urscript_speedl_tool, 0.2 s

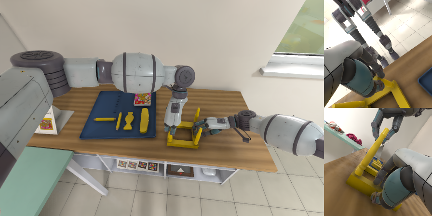R 208 650 429, -56 82 6, -82 -57 7, 19, tips 21 38 153, 30 77 154, 6 78 155. L 45 529 386, 4 98 17, 17 -18 97, 1, tips 23 -47 153, 34 -71 155, 9 -67 154. Base. Head 6 46. Camera 686, 0 72 70, 100 0 0

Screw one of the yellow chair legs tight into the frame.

speedl(in_tool([0.000, 0.000, 0.000, 0.00, 0.00, 0.00]), a=5) # right
rq_move(222) # right
set_thumb([0.000, 0.000, 0.000]) # right
set_index([0.000, 0.000, 0.000]) # right
set_middle([0.000, 0.000, 0.000]) # right
speedl(in_tool([-0.003, 0.000, -0.001, 0.00, -0.39, 2.19]), a=5) # left
rq_move(255) # left
set_thumb([0.000, -0.007, -0.002]) # left
set_index([0.000, 0.005, -0.002]) # left
set_middle([0.000, 0.000, 0.000]) # left
set_base([0.000, 0.000, 0.00])
set_head([0.00, 0.00])
